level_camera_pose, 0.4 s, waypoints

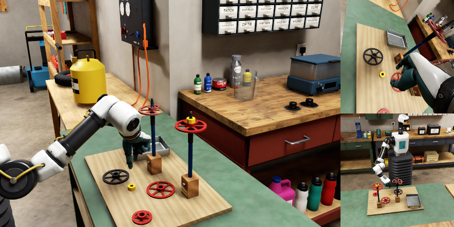R -131 508 904, -4 100 0, 20 0 98, 23, tips 15 21 124, 15 73 125, 7 43 74, -10 40 66, -21 39 59. Base. Camera 650, 0 35 94, 100 1 0
R467627476496600500520500598023t500500500i500500500m500500500r500500500l500500500 B500500500

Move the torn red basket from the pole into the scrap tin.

R483591481491600502528500596023
